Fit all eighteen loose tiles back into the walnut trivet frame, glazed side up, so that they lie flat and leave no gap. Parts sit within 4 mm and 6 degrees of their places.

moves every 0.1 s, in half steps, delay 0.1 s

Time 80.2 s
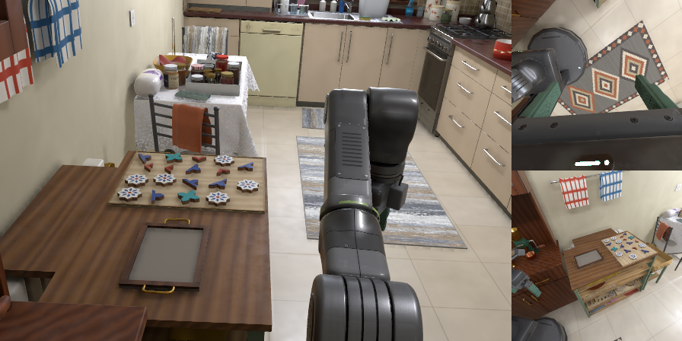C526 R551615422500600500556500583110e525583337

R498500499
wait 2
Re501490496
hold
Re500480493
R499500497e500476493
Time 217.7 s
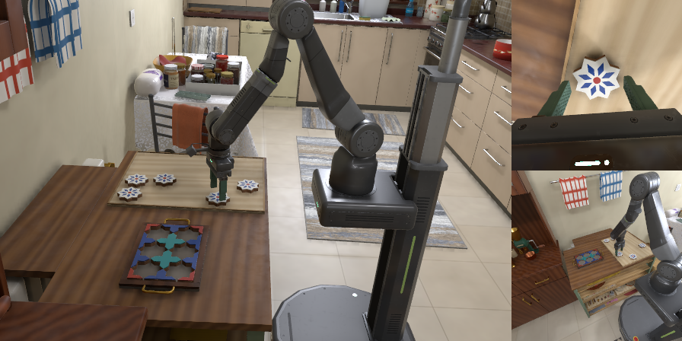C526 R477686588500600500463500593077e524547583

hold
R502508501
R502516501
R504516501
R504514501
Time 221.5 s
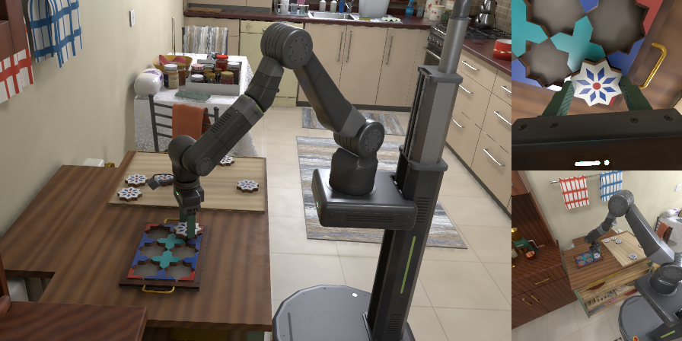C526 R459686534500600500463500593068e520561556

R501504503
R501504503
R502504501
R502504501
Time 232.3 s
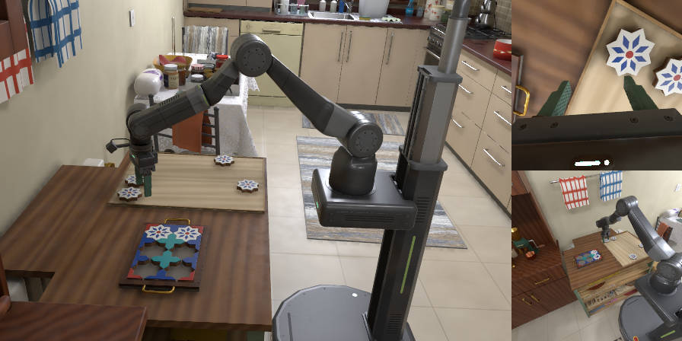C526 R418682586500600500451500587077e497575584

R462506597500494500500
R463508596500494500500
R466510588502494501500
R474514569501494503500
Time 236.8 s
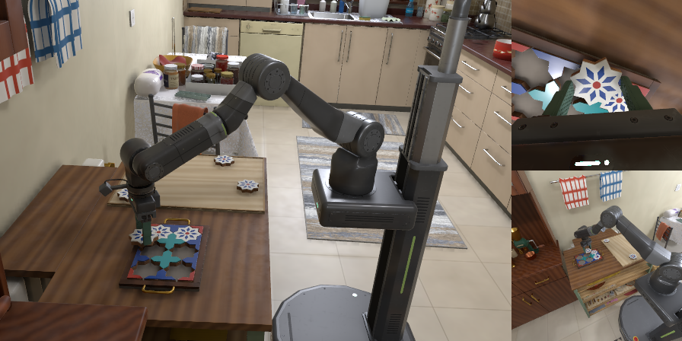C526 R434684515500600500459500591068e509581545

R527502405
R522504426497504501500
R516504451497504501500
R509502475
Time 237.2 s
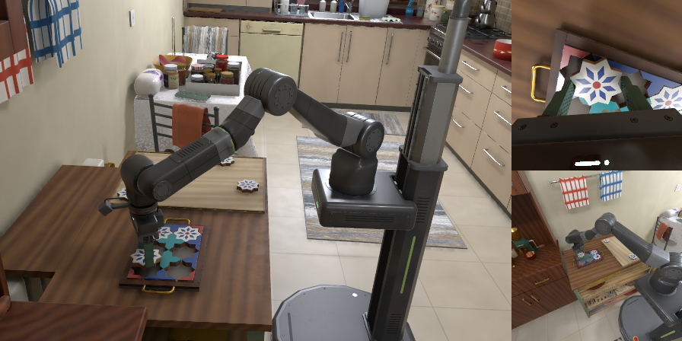C526 R439685496500600500462500592068e512586537

R504498493500502500500
hold
hold
hold
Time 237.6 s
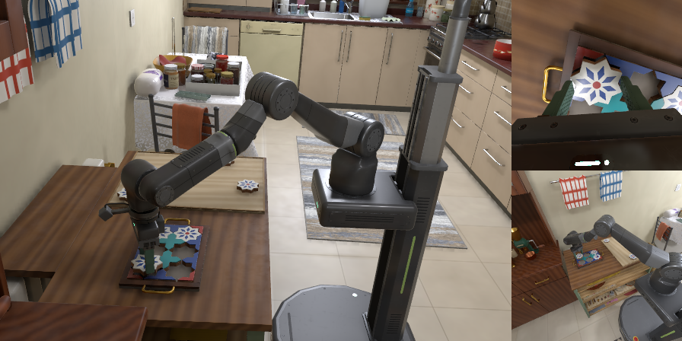C526 R439685495500600500463500593068e512587536

hold
hold
R501496503
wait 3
R502500501
R502504501
R502506501
R502504501
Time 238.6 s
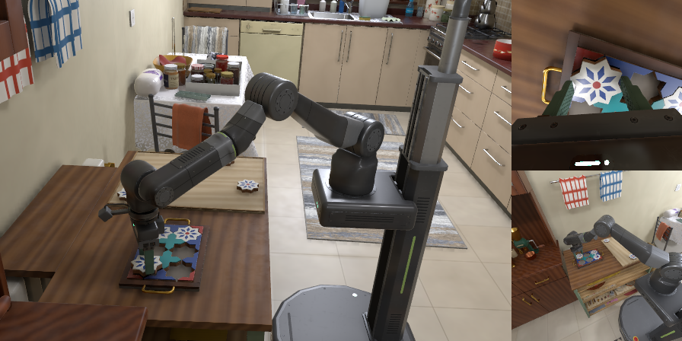C526 R439686494500600500463500593068e512588536

R503504502
R503504502
R502504501
R502504501
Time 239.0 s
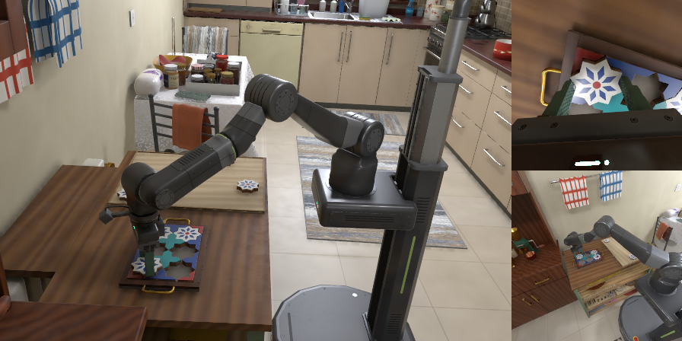C526 R439688494500600500463500593068e512588536

R502504501
R502502504502498501510
R501500503502498501507
R502498501500500500500
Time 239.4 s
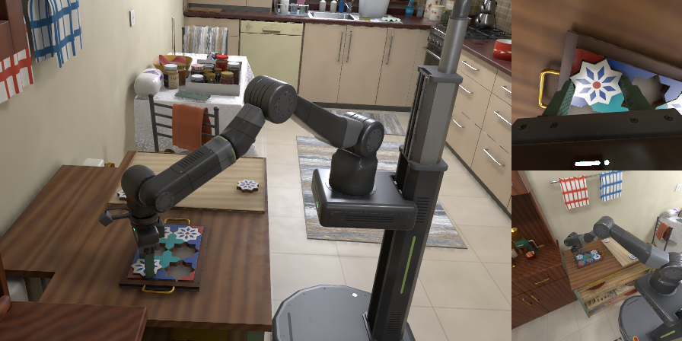C526 R439689494500600501462499593068e512589535

hold
hold
hold
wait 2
R497486515
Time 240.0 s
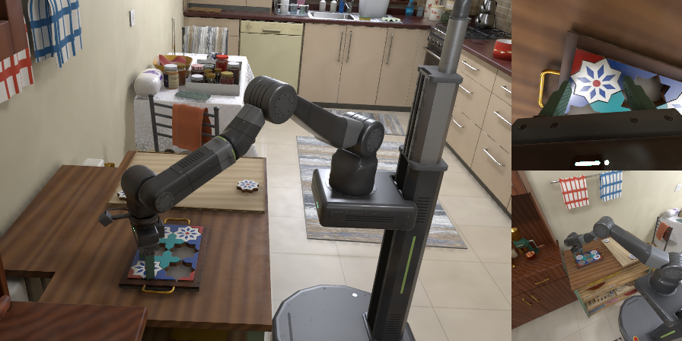C526 R439689494500600501463499593075e512589535

R493474532
R483470558500498500500
R475478582
R468482596
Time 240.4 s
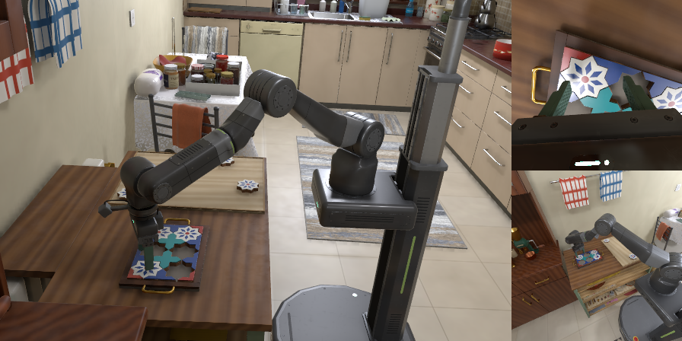C526 R436684503500600501462499592075e510584542

R469486602
R468490603500498500500
R468492603
R468494603
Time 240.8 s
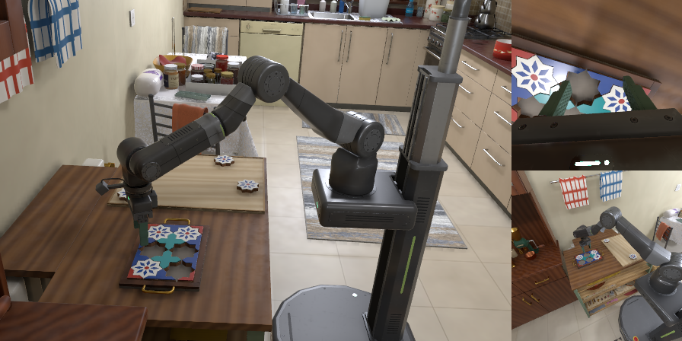C526 R429682525500600500461500592075e505579553

R468494603499498502500
R468496603
R468498603
R468500603
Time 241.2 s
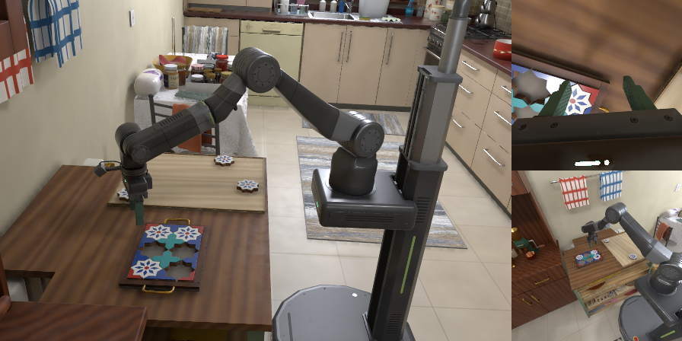C526 R421681547500600500460500592075e501578565

R465500604500498500500
R465502604
R468504603502498501500
R470508600
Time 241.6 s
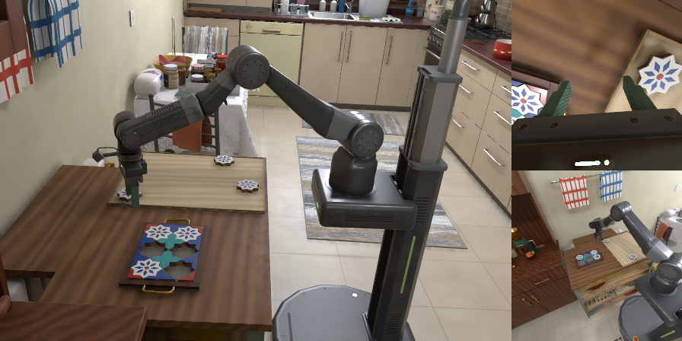C526 R414682569500600499459500591075e495580576

R472510594
R476514576500498500500
R484516554
R492508526
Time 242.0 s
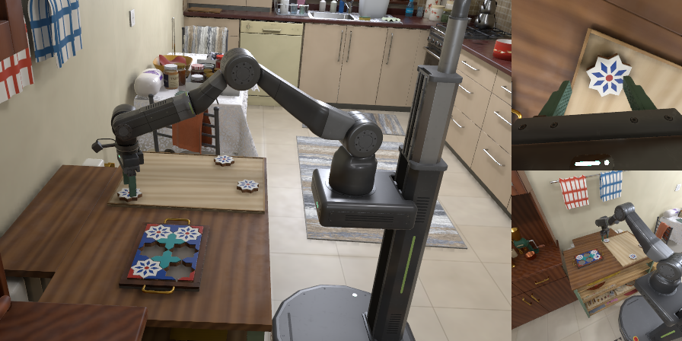C526 R408685587500600500458500591075e491585585

R500502507
hold
hold
hold
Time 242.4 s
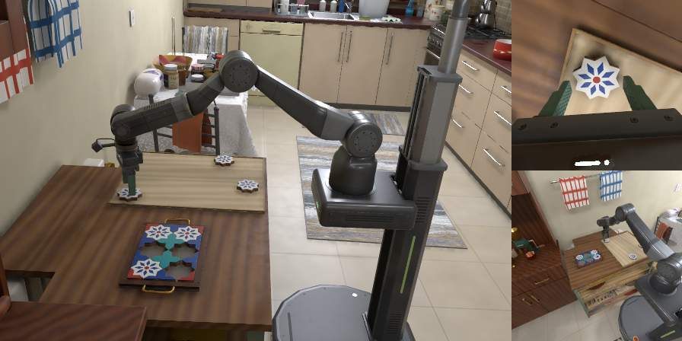C526 R407686589500600500458500591075e490586585

hold
hold
R501500498
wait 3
R502504501
R502512501
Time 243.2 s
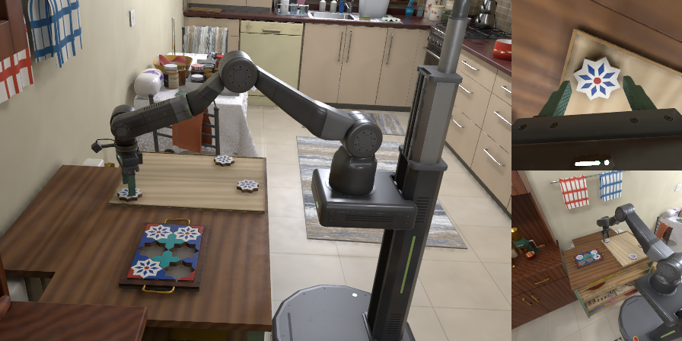C526 R407686589500600500458500591075e490586585

R502516501
R502514501
R503510502
R502506501
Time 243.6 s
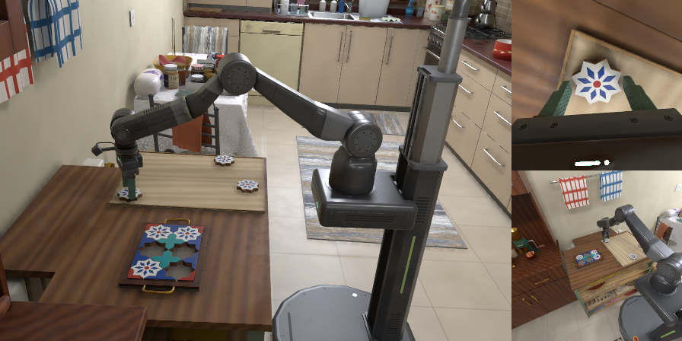C526 R407690589500600500458500591075e489588585

hold
hold
R503498499500500500484
hold
hold
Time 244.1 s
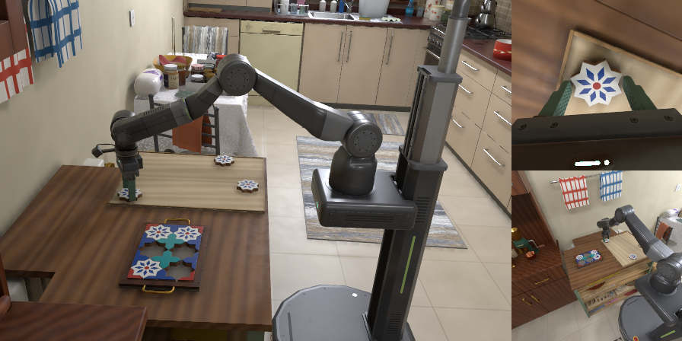C526 R407690589500600500458500591075e489588585

hold
hold
hold
R502480501
R505462496
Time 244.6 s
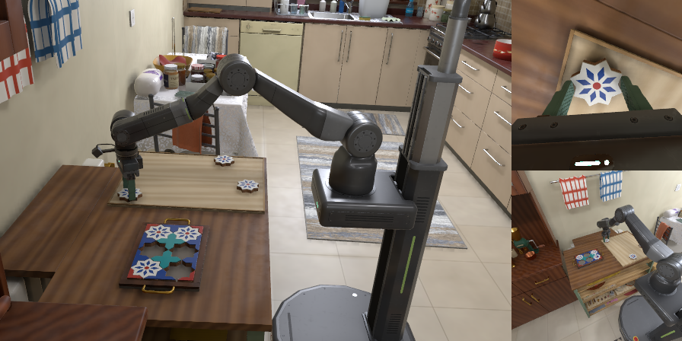C526 R407690589500600500458500591068e489588585

R518462466
R531476432
R540488411500502500500
R543490406
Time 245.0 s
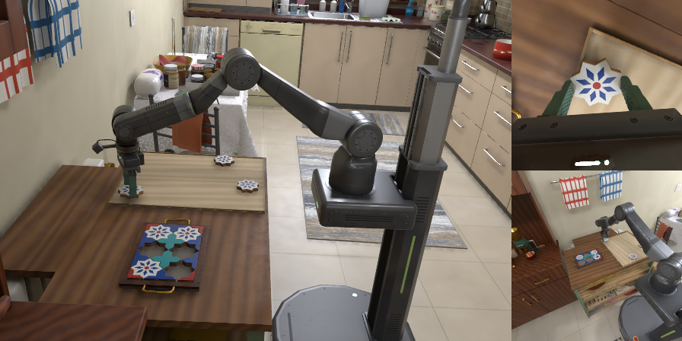C526 R411684579500600500458500591068e494581579

R544494404500502500500
R544494404
R544498404498502499500
R543496406498502499500
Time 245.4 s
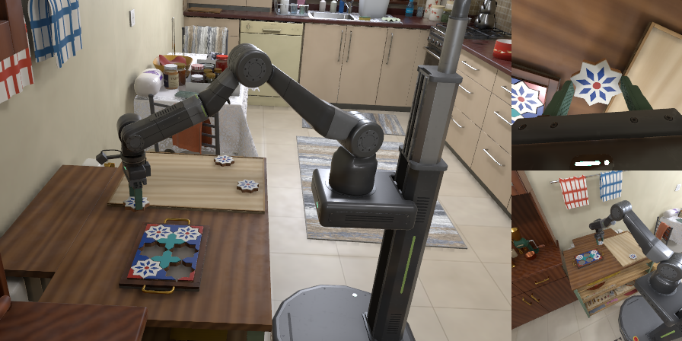C526 R420683558500600500459500591068e500577568

R543498406500502500500
R544498404500502500500
R544500404
R542500408498502499500
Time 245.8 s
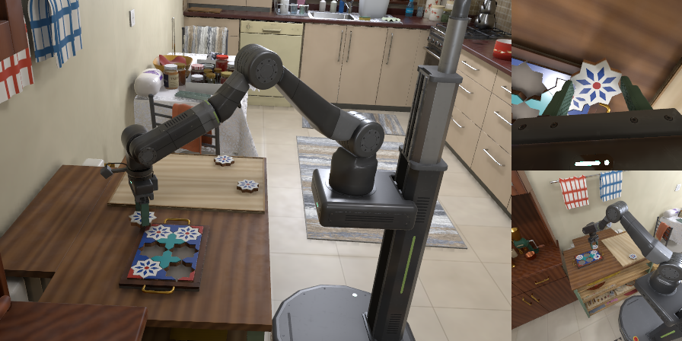C526 R429683537500600500461500592068e506575557

R541502412
R538502417500502500500
R531504434
R521506457499502502500
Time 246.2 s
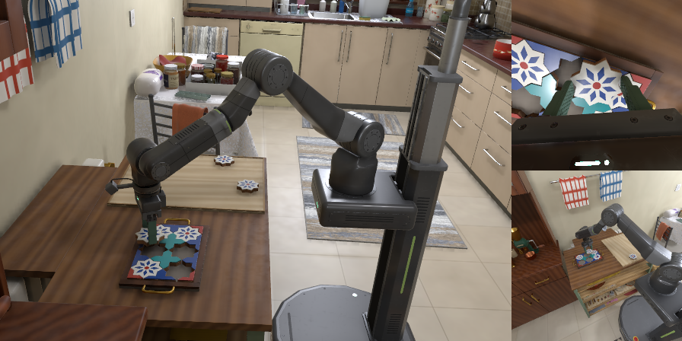C526 R437684518500600501462499593068e511577548

R512504479
hold
hold
hold
